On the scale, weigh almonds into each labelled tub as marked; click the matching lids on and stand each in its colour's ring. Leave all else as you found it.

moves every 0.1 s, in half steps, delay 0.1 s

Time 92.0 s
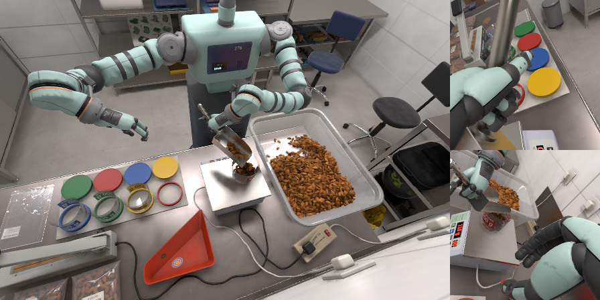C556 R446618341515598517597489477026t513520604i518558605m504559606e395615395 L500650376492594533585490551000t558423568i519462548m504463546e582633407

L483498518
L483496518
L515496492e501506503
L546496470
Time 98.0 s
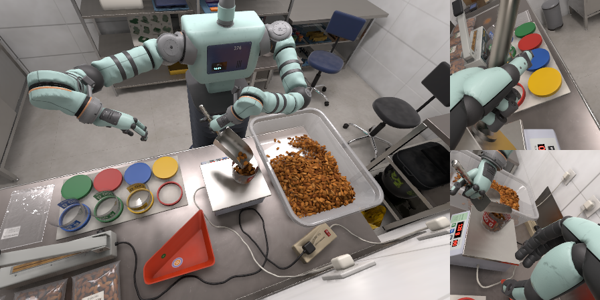C556 R445618341515598516597489477026t513520604i518558605m504559606e395615395 L501651374490594534586491551000t558423568i519462548m504463545e583635408

L462496532
L484496517
L499496506
hold
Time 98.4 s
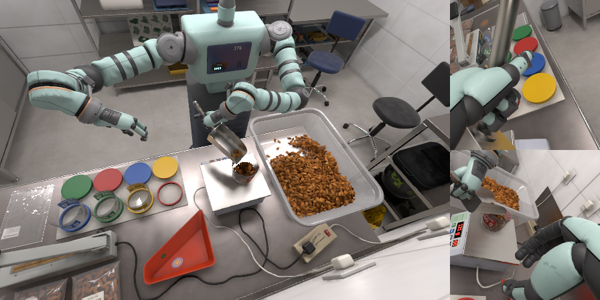C556 R445618341515598516597489477026t513520604i518558605m504559606e395615395 L495651379491594533586490551000t558423568i519462548m504463545e581634407

hold
hold
hold
L527500483497500496500
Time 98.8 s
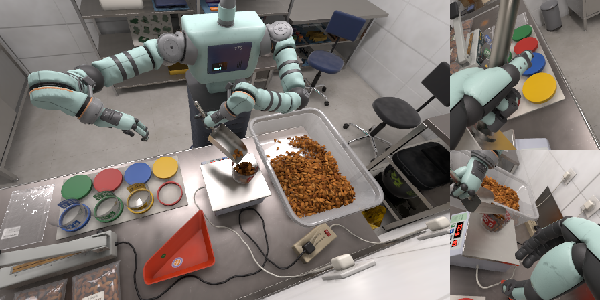C556 R446618341515598517597489477026t513520604i518558605m504559606e395615395 L496651379490594534586491551000t558423568i519462548m504463545e581634407

L546504468496500495500
L512502495
L468498530e477506497
L465496531
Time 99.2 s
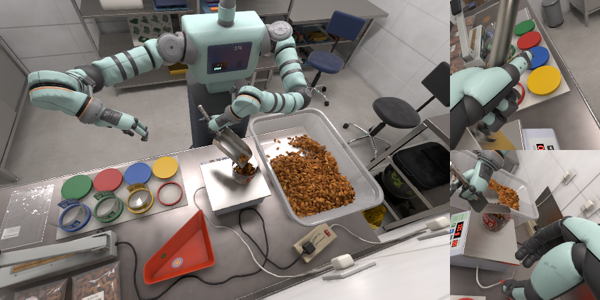C556 R446618341515598517597489477026t513520604i518558605m504559606e395615395 L499652376492594532585490551000t558423568i519462548m504463545e583634407

hold
hold
hold
hold
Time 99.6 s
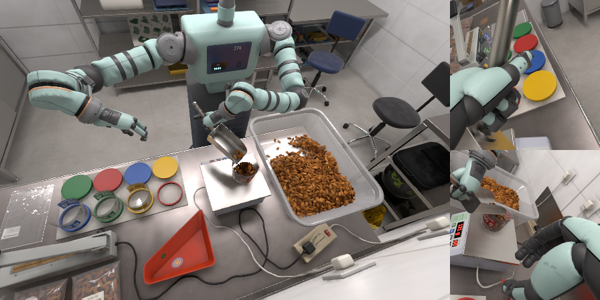C556 R445618341515598516597489477026t513520604i518558605m504559606e395615395 L495652379492594532585490551000t558423568i519462548m504463545e580635407

hold
hold
L527496483
L547496466
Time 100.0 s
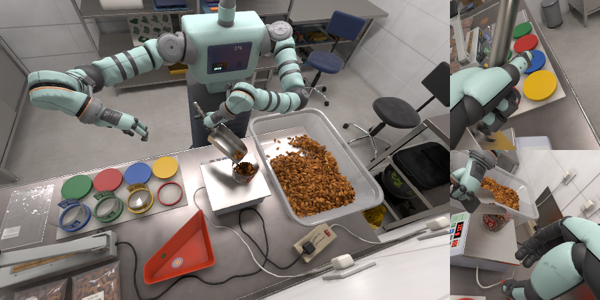C556 R446618341515598517597489477026t513520604i518558605m504559606e395615395 L496652378492594532586490551000t558423568i519462548m504463545e580635407

L513498493
L468496530
L465496531
L485496515
